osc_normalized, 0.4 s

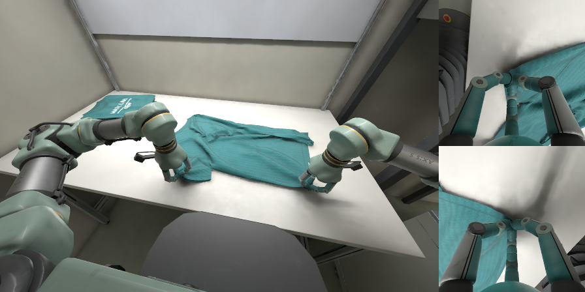R 440 -249 25, 7 0 -100, -95 31 -6, 2, tips 0 -10 143, 8 4 143, -7 4 142. L 378 217 52, 7 0 -100, 64 77 5, 2, tips 0 9 143, 8 -5 142, -7 -4 142. Base. Camera 106 15 491, 70 14 -70, 19 -98 0

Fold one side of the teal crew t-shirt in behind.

[0.050, -0.135, 0.165, 0.000, -0.173, 0.000, 0.67, 0.000, 0.000, 0.000, 0.000, 0.000, 0.000, 0.000, 0.000, 0.000, 0.099, -0.007, 0.372, -0.003, -0.168, -0.001, 0.69, 0.000, 0.000, 0.000, 0.000, 0.000, 0.000, 0.000, 0.000, 0.000, 0.000, 0.000, 0.000]
